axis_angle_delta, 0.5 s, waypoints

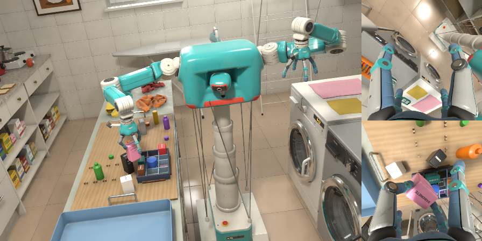R 411 -486 214, -7 -6 -100, -57 82 -1, 48, tips 0 -30 123, 81 0 120, 0 32 123, -76 0 122. L 328 322 422, 0 0 -100, 0 -100 0, 126, tips 0 73 123, 73 0 123, 0 -73 123, -73 0 123. Base. Camera 1693 -226 996, -88 -1 -47, 5 99 -12

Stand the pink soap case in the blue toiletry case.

right position: -3.8 9.1 -0.5; rotation: -0.06 0.01 1.00 39.3; gripper: 3.4; thumb: 0.0 1.6 -0.5; index: 0.4 0.0 -0.3; middle: 0.0 -2.2 -0.8; ring: 0.0 0.0 0.0
left position: 0.0 0.0 0.0; rotation: -0.20 -0.98 -0.05 0.1
base: 0.0 0.0 0.0
